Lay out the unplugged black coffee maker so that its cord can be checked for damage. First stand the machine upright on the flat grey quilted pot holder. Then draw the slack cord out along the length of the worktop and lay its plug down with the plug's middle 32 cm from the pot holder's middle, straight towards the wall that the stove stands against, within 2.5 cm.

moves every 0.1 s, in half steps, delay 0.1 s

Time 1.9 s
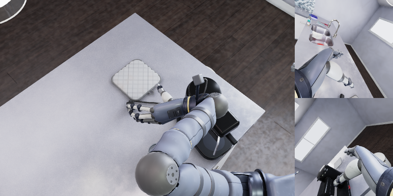C560 R640739410401514491492505600096t515488623i521606624m504606625r487607622l472604602e720792344 L501716375438540567573500568096t515512623i521394624m504394625r487393622l472396602e508671301

hold
R500500500 Lt500501499i500498499
L500500500t500508497i500491496m500495498r500498499
Lt499515492i500484491m500490494r500492495l499495497
Lt501520487i500479485m500482487r500483489l499489492
Lt501517487i500484488m500482486r500482487l498483485
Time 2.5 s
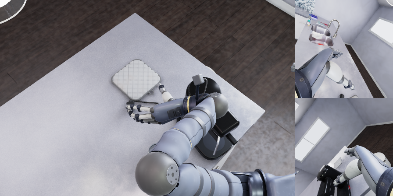C560 R640739410401514491492505600096t515488623i521606624m504606625r487607622l472604602e720792344 L501716375438540567573500568096t515523618i521384620m504386621r487388618l471393600e508672301

Lt499509491i500490490r500488491l499487488
Lt499503496m500493495r500493494
Lt500501498i500498497r500495496l499496495
Lt501500500i500501501m500500501r500499499l500499498
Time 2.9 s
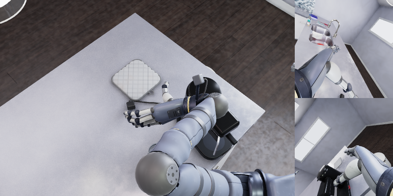C560 R640739410401514491492505600096t515488623i521606624m504606625r487607622l472604602e720792344 L501716375438540567573500568096t515536607i521371608m504371609r487372607l470378587e508671301

L504502501501502494500t500493507i500506505m500505505r500505504l502505505
L510506502501502484500t500490509m500506505l502505506
L516508501500504474500t500495504i500507505m500506505r500505504
L520512501499506467500t500498501i500506504m500506504r500504504
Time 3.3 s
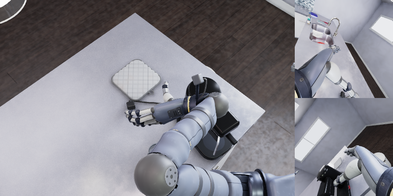C560 R640739410401514491492505600096t515488623i521606624m504606625r487607622l472604602e720792344 L502717376442545568574494567096t515529614i521376612m504375613r487375609l472383593e506674299

L524514502500508464500i500504503r500504504
L524514504500508462500t500499501e479526482
L524514504500506462500t500498501r500502501e492514476
L524516502500506462500t500498501i500502501m500502501e491516478
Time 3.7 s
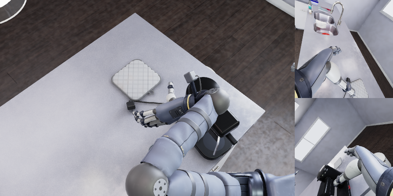C560 R640739410401514491492505600096t515488623i521606624m504606625r487607622l472604602e720792344 L508720377460558571573473563096t515528614i521381616m504380617r487379613l472383593e502678295

L526514502500508462500t500489505i500507503m500505502
L524514504500508462500t500499500i500499500m500500501
L522514504500506462500t500502499i500497499m500498499
L522514504500506462500
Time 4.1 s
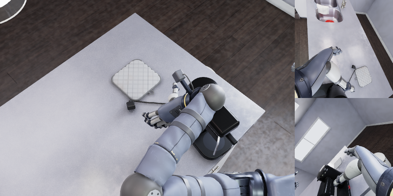C560 R641739410401514491492505600096t515488623i521606624m504606625r487607622l472604602e720792344 L513723377478565573567455560096t515521617i521385618m504383618r487380613l472383593e499683293

L524512504502506462500
L526510504502506462500
L526508502502506462500
L526506502502504462500
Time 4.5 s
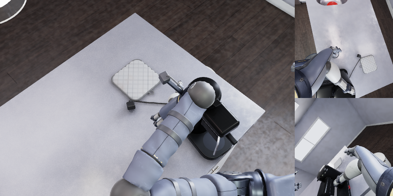C560 R640739410401514491492505600096t515488623i521606624m504606625r487607622l472604602e720792344 L519726378500567574554437556096t515526615i521381616m504380617r487380613l472383593e492693293

L526504504504502462500
L526502504504502462500
L528498505504504462500
L528496505504502462500
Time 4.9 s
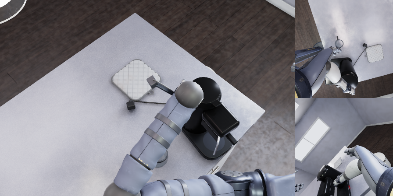C560 R640739410401514491492505600096t515488623i521606624m504606625r487607622l472604602e720792344 L526727379520562576535423553096t515526615i521381616m504380617r487380613l472383593e487704294

L528494505506500463500
L530492505506500463500
L530492503507502461500
L530492503507500461500
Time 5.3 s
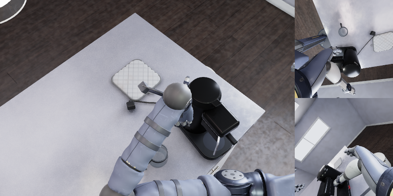C560 R640739410401514491492505600096t515488623i521606624m504606625r487607622l472604602e720792344 L532725380537550578512414549096t515526615i521381616m504380617r487380613l472383593e483716297

L530490503506500463500
L530490503506500463500
L528490505506498463500
L523488506504498462500
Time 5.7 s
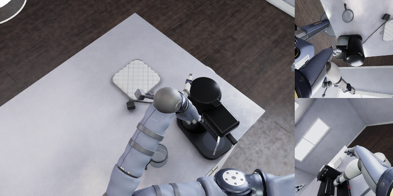C560 R640739410401514491492505600096t515488623i521606624m504606625r487607622l472604602e720792344 L540722381550531581483412544096t515526615i521381616m504380617r487380613l472383593e484719290

L521488506504498462500
L521488506504496462500
L522486504504494462500
L519484505502494462500
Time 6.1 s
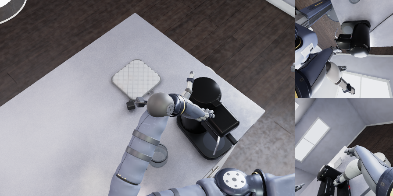C560 R640739410401514491492505600096t515488623i521606624m504606625r487607622l472604602e720792344 L544719383554516583461417541096t515526615i521381616m504380617r487380613l472383593e484720286

L517484505502494462500
L515484507502494462500
L513484506502492462500
L513482506500492462500
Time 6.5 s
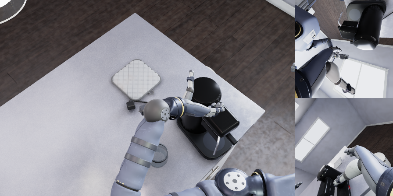C560 R640739410401514491492505600096t515488623i521606624m504606625r487607622l472604602e720792344 L548715384552499586438431537096t515526615i521381616m504380617r487380613l472383593e486722282

L511480506500492464500
L511482506500492464500
L511484508498490463500
L509484508498490463500
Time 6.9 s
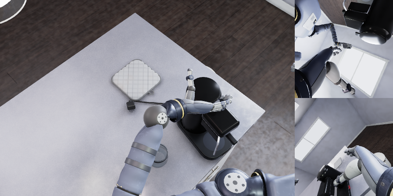C560 R640739410401514491492505600096t515488623i521606624m504606625r487607622l472604602e720792344 L550711386544486589419451532096t515526615i521381616m504380617r487380613l472383593e486724279

L502482512496490463500
L493480519494488463500
L488480524494488464500
L485480528494488464500
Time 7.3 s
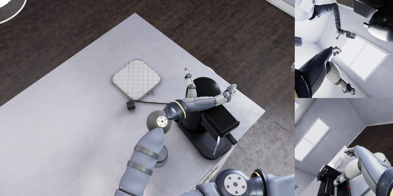C560 R640739410401514491492505600096t515488623i521606624m504606625r487607622l472604602e720792344 L550707389531478592406477526096t515526615i521381616m504380617r487380613l472383593e486728279

L485482530492488464500
L483484530490488466500
L483486530487488467500
L483488530485488467500
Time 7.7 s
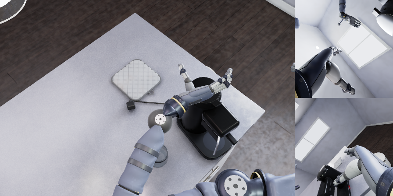C560 R640739410401514491492505600096t515488623i521606624m504606625r487607622l472604602e720792344 L546703395517478596402504518096t515526615i521381616m504380617r487380613l472383593e485731282

L485492530483488467500
L485494530483486469500
L487496530481486468500
L489496529479488470500
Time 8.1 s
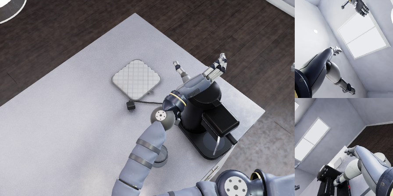C560 R640739410401514491492505600096t515488623i521606624m504606625r487607622l472604602e720792344 L542701402503487599405529507096t515526615i521381616m504380617r487380613l472383593e483733287

L491496527478490472500
L496498526476490474500
L500500522474490475500
L505504519471490477500
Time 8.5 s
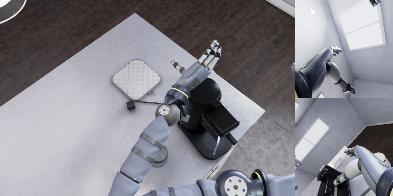C560 R640739410401514491492505600096t515488623i521606624m504606625r487607622l472604602e720792344 L540701408494504600413549493096t515526615i521381616m504380617r487380613l472383593e482731293

L511506516471490477500
L516510513469492479500
L519514507466494482500
L522520502466496484500
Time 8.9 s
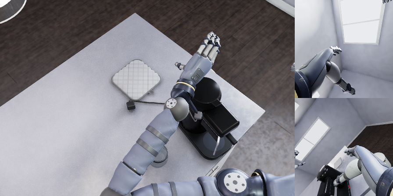C560 R640739410401514491492505600096t515488623i521606624m504606625r487607622l472604602e720792344 L542704412490527596424560475096t515526615i521381616m504380617r487380613l472383593e481727299

L525526496464498486500
L528530492464498488500
L531532487463500492500
L533536483463502494500
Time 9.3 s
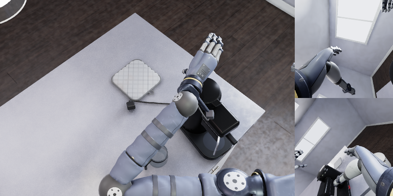C560 R640739410401514491492505600096t515488623i521606624m504606625r487607622l472604602e720792344 L547710411492553585431559457096t515526615i521381616m504380617r487380613l472383593e481729308

L532540479462502496500
L533542475462504498500
L534544469462506500500
L534548467461508502500
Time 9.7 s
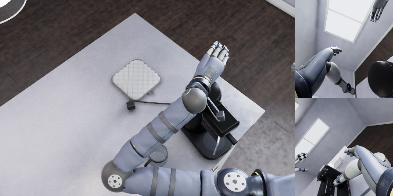C560 R640739410401514491492505600096t515488623i521606624m504606625r487607622l472604602e720792344 L555721405497577564432545442096t515526615i521381616m504380617r487380613l472383593e482732321

L532548465463510506500
L533548463464512508500
L531548461464512508500
L531548461464512508500
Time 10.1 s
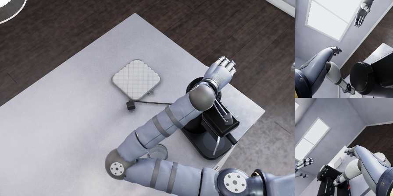C560 R640739410401514491492505600096t515488623i521606624m504606625r487607622l472604602e720792344 L561730397497590544427528438096t515526615i521381616m504380617r487380613l472383593e483733329

L521536469473508506500
L511516486
hold
L498498500500500500500
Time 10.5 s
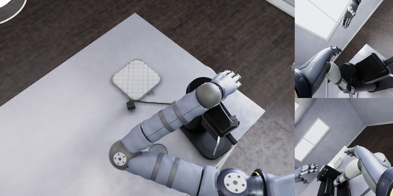C560 R640739410401514491492505600096t515488623i521606624m504606625r487607622l472604602e720792344 L566738391496596527422514439096t515526615i521381616m504380617r487380613l472383593e485734335

L498500500
hold
L507510493491504503500
L515524482479508505500
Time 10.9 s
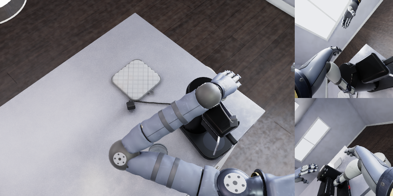C560 R640739410401514491492505600096t515488623i521606624m504606625r487607622l472604602e720792344 L566738391496596527422514439096t515526615i521381616m504380617r487380613l472383593e485734335

L517528481475510506500
L512522488479508505500
L507512493487504504500
hold
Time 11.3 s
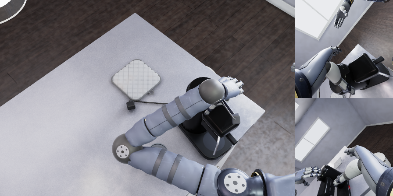C560 R640739410401514491492505600096t515488623i521606624m504606625r487607622l472604602e720792344 L569743387493599513418502442096t515526615i521381616m504380617r487380613l472383593e488735341

hold
L500502498500500498500
L503520496501500494500
L503540494500502490500
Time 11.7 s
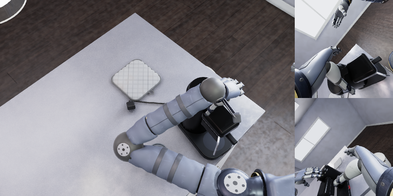C560 R640739410401514491492505600096t515488623i521606624m504606625r487607622l472604602e720792344 L569744386494599510418501443096t515526615i521381616m504380617r487380613l472383593e487736340

L501550492500502488500
L501552494502502488500
L501550496501502492500
L502548500501500496500
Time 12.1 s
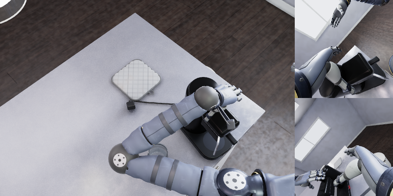C560 R640739410401514491492505600096t515488623i521606624m504606625r487607622l472604602e720792344 L570754385501599511418507444096t515526615i521381616m504380617r487380613l472383593e484738332

L504544503
L501536504500500498500
L500520502
L500506500500500500500
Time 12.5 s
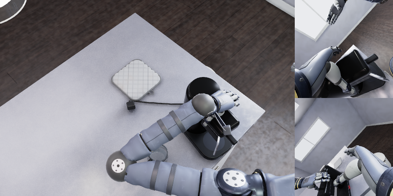C560 R640739410401514491492505600096t515488623i521606624m504606625r487607622l472604602e720792344 L570764386503599511418509444096t515526615i521381616m504380617r487380613l472383593e483739327

L500500500
hold
Lt500498502i500505504m500504503r500504503l500503503
Lt500489507i500513508m500512508r500512508l500510508
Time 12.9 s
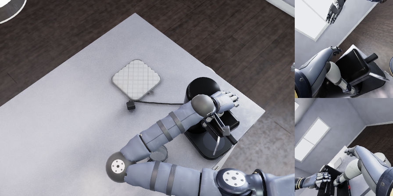C560 R640739410401514491492505600096t515488623i521606624m504606625r487607622l472604602e720792344 L570764386503599511418509444096t515526615i521381616m504380617r487380613l472383593e483739327

Lt500488507i500515508m500512508r500512507l500511508
Lt500493503i500517505m500513505r500513505l500510507
Lt501504496i500513502m500513502r500513501l500509506
Li500510500m500512500r500512500l500507504
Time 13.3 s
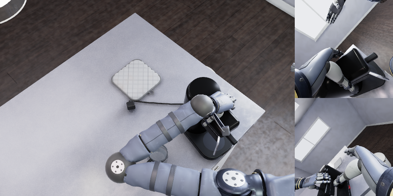C560 R640739410401514491492505600096t515488623i521606624m504606625r487607622l472604602e720792344 L570764385503599511418509444096t514519620i521400625m504395625r488396622l472395602e483739327

Li500512500m500512500r500512500l500497498
Li500513500m500512500r500513500
Lt500503498i500502500m500512500r500513500
Lt500503498i500502500m500499500r500501500l500501501
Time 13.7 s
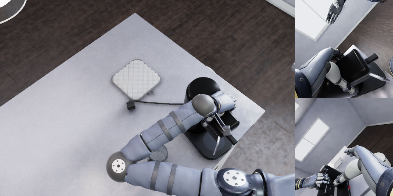C560 R641739410401513491492505600096t515488623i521606624m504606625r487607622l472604602e720792344 L570764386503599511418509444096t515527615i521409625m504409625r488409621l472397603e483739327

Lt500483507i500511500m500502499r500502500l500502501
Lt502463512i499522499m500508499r500504500l500502501
Lt503451511i499532496m500516498r500509500l499500500
Li499533495m500517498r500511500l499498499
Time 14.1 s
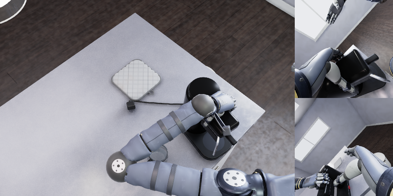C560 R641739410401514491492505600096t515488623i521606624m504606625r487607622l472604602e721792344 L570763386503599511418508444093t514519620i521411625m504410625r488410621l473398604e483739327

Lt504452503i499541492m500525496r500511500
Lt503450501r500510500
Lt502451501
hold
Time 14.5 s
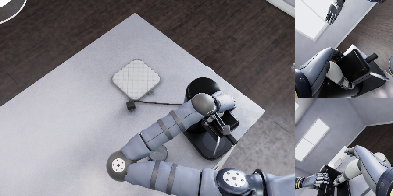C560 R640739410401514491492505600096t515488623i521606624m504606625r487607622l472604602e720792344 L570763386502599510417507445090t516514622i521410625m504409626r487409622l472396603e483739328

L500504502
L497500508499498496500t500453500i500543491r501510500
L492494513495498493500
L484488522493498491500t498454500
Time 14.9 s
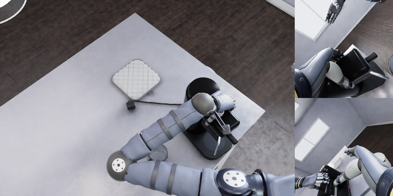C560 R641739410401514491492505600096t515488623i521606624m504606625r487607622l472604602e720792344 L570763386503600509417507445090t517514622i521409625m504409626r487409622l472396603e484739328

L479480531489498490500
L476474533488498488500t495456500
L479472531488498488500
L479474531488498490500t493456500i498545491m501527495r500511500l501500500
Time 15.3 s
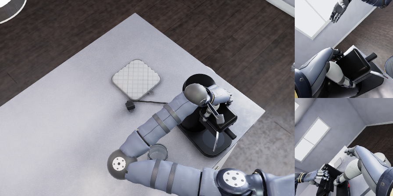C560 R640739410401514491492505600096t515488623i521606624m504606625r487607622l472604602e721792344 L567761390508600501418508444090t520513622i522408625m504408626r488408622l472396603e484740329

L481474531488498490500
L481478531488500490500
L481480529489500490500t493456500i500544491m501526495r501510500l500502501
L481482527489500490500
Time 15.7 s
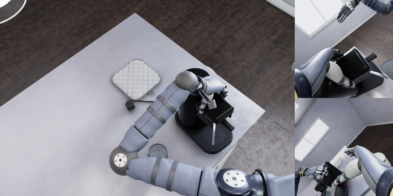C560 R640739410401514491492505600096t515488623i521606624m504606625r487607622l472604602e721792344 L563757396515599492419508443090t519513622i520408625m504408626r487409622l473396602e485741333

L483484528489500492500
L483486528489500492500l499499499
L483486528489500492500
L483486528489500492500
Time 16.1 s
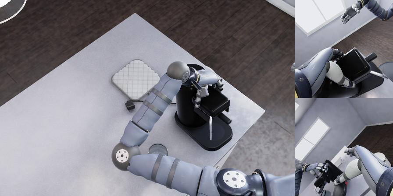C560 R640739410401514491492505600096t515488623i521606624m504606625r487607622l472604602e720792344 L559754401520597485419508442090t519513622i521408625m504408626r488408622l472398603e487742337

L483486528489500492500t492456500m501526496l500498499
L486484526491500492500
L488480520491500492500
L494474513
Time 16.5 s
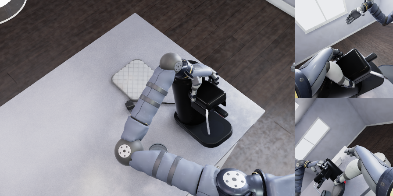C560 R640739410401514491492505600096t515488623i521606624m504606625r487607622l472604602e721792344 L556752406525594478420508441090t518513622i521408625m504408626r488408622l472396602e489743342

L499464506
L502452500t502448498i499541492m500525495r500507500
L505446497
L503440496
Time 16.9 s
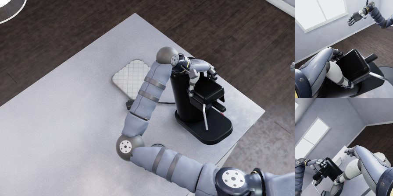C560 R640740411401514491492505600096t515488623i521606624m504606625r487607622l472604602e721792344 L555748408527593475420507441090t514513622i521408625m504407626r488407622l472395602e490743345

L501450496
hold
hold
hold
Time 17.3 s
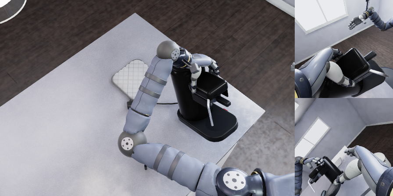C560 R640739411401514491492505600096t515488623i521606624m504606625r487607622l472604602e721792344 L555741408527593475420508441090t519511623i520406625m503406626r487406622l472395602e491741347

hold
hold
hold
L503484494
L503484492
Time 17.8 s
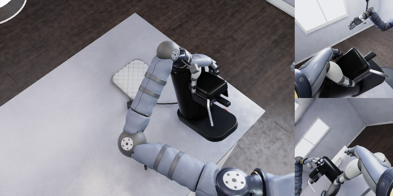C560 R640739411401514491492505600096t515488623i521606624m504606625r487607622l472604602e720792344 L555741408527593475420508441090t519511623i520406625m503406626r487406622l472395602e491741347

hold
hold
hold
L496486497500494500500
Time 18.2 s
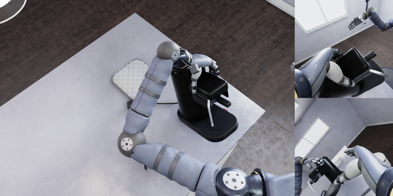C560 R640739411401514491492505600096t515488623i521606624m504606625r487607622l472604602e720792344 L555741407527593476420508441090t519511623i520406625m503406626r487406622l472395602e491741347

L490486496500488500500
L483486495502480500500
L476486496502474502500
L470486497500468502500e477486454
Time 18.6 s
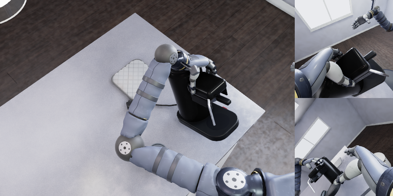C560 R640739411401514491492505600096t515488623i521606624m504606625r487607622l472604602e721792344 L552741408531593480428509431090t519510623i520405625m503406626r487406622l472395602e488740341

L466488498500464500500
L464488500502462500500
L463488502502462502500
L461486506500464502500
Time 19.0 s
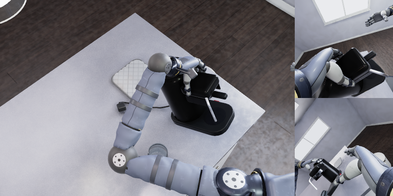C560 R640739411401514491492505600096t515488623i521606624m504606625r487607622l472604602e720792344 L545742408535593488447509416090t519510623i520405625m503406626r487406622l472395602e485737333

L460486508500464500500
L456486511502462500500
L453486512502462502500
L451484514502464502500
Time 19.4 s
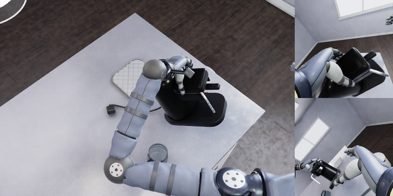C560 R640740411401514491492505600096t515488623i521606624m504606625r487607622l472604602e720792344 L536742412537593498472509404090t519510623i520405625m503406626r487406622l472395602e482735324

L448486518500464502500
L441486523500464502500
L437486526502464502500
L432484531502464502500
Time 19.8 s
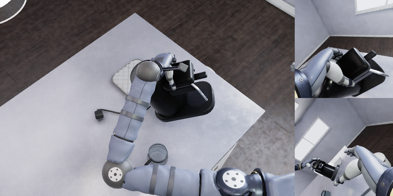C560 R640740411401514491492505600096t515488623i521606624m504606625r487607622l472604602e720792344 L522742418536593509501509400090t519510623i520405625m503406626r487406622l472395602e482734320

L427484536502466502500
L427484538502470502500
L428484541502472502500
L430484541502476502500
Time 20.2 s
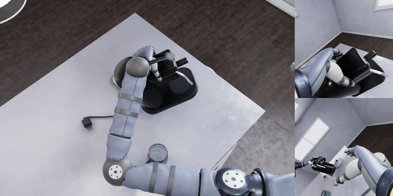C560 R640740411401514491492505600096t515488623i521606624m504606625r487607622l472604602e720792344 L506742428533593517524509403090t519510623i520405625m503406626r487406622l472395602e482735324

L432482541502478500500
L432482541502480502500
L434482542502484502500e513500543
L436482542502486502500
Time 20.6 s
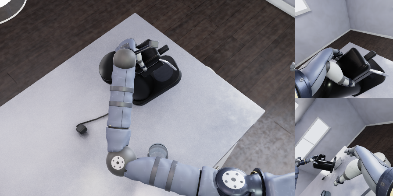C560 R640740411401514491492505600096t515488623i521606624m504606625r487607622l472604602e720792344 L492742437530593522537510408090t519510623i520405625m503406626r487406622l472395602e484736330

L440484541502486502500
L449488536502490502500
L459488530502492502500
L470486519502494502500
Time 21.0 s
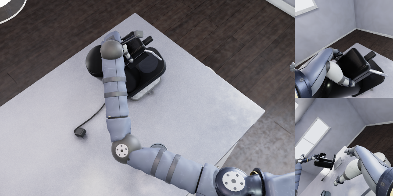C560 R640740411401514491492505600096t515488623i521606624m504606625r487607622l472604602e721792344 L477744447528593525546510412090t519510623i520405625m503406626r487406622l472395602e488736342

L482484511502496502500
L495480503
L505478497
hold
